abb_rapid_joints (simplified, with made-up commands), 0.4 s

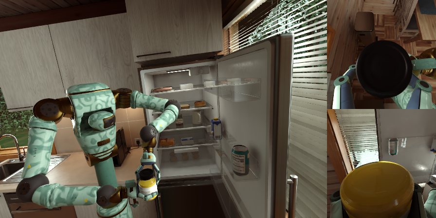R joints 20 28 -56 93 19 8 -77, 397 41 1289, 62 79 0, -79 62 0, 32, tips 0 -27 94, 0 16 95. L joints 70 43 -94 116 46 -49 130, 383 21 1315, 41 -45 -79, -73 -69 2, 51, tips 0 33 96, 0 -29 97. Torso joints 811. Camera 791 -221 1661, -74 64 -20, 67 73 -12
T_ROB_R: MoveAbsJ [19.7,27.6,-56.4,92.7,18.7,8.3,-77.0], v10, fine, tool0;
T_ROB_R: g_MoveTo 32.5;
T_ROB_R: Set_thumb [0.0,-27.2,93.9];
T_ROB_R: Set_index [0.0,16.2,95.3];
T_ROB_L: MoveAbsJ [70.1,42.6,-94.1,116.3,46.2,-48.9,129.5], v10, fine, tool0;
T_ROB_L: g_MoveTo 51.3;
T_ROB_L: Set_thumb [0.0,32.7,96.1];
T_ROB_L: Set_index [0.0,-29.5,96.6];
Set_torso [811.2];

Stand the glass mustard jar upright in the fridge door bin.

T_ROB_R: MoveAbsJ [19.9,27.7,-56.5,92.8,18.7,8.2,-76.9], v10, fine, tool0;
T_ROB_R: g_MoveTo 75.2;
T_ROB_R: Set_thumb [0.0,-48.6,94.9];
T_ROB_R: Set_index [0.0,47.8,95.3];
T_ROB_L: MoveAbsJ [70.1,42.6,-94.1,116.3,46.3,-48.8,129.4], v10, fine, tool0;
T_ROB_L: g_MoveTo 36.5;
T_ROB_L: Set_thumb [0.0,0.5,87.0];
T_ROB_L: Set_index [0.0,16.7,71.6];
